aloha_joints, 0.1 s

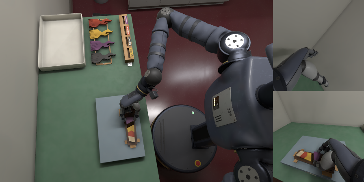R joints 67 45 -85 126 34 -49 100, 456 7 74, -7 63 -78, 99 13 2, 18, tips 15 24 124, 15 68 125, 7 45 63, -10 43 56, -22 42 51. L joints 28 31 9 143 7 -92 102, 509 340 348, 93 -30 -19, -32 -94 -8, 96, tips 15 12 123, 21 -106 124, 4 -106 125, -13 -107 122, -28 -104 102. Torso joints 635. Base. Camera 477 187 906, -6 -35 -93, -100 -1 7
[0.484, 0.547, 0.158, 2.503, 0.121, -1.609, 1.780, 1.00, 0.015, 0.012, 0.123, 0.021, -0.106, 0.124, 0.004, -0.106, 0.125, -0.013, -0.107, 0.122, -0.028, -0.104, 0.102, 1.163, 0.781, -1.483, 2.206, 0.592, -0.858, 1.747, 0.18, 0.015, 0.024, 0.124, 0.015, 0.068, 0.125, 0.007, 0.045, 0.063, -0.010, 0.043, 0.056, -0.022, 0.042, 0.051, 0.635, 0.000, 0.000, 0.000]

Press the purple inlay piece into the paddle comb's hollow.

[0.484, 0.547, 0.158, 2.503, 0.121, -1.609, 1.780, 1.00, 0.015, 0.012, 0.123, 0.021, -0.106, 0.124, 0.004, -0.106, 0.125, -0.013, -0.107, 0.122, -0.028, -0.104, 0.102, 1.110, 0.752, -1.477, 2.206, 0.481, -0.863, 1.781, 0.03, 0.016, 0.042, 0.120, 0.017, 0.051, 0.120, 0.007, 0.045, 0.063, -0.010, 0.044, 0.055, -0.022, 0.042, 0.051, 0.635, 0.000, 0.000, 0.000]
